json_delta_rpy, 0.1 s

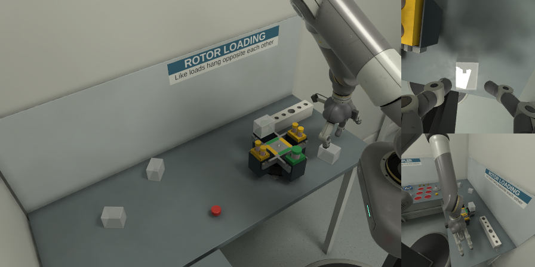R 156 -399 104, -2 -3 -100, -60 -80 4, 55, tips 0 -40 176, 30 125 157, 0 38 178, -30 125 157. Base. Camera 412 621 980, 17 -74 -65, -98 -17 -6

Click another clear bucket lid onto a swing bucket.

{}
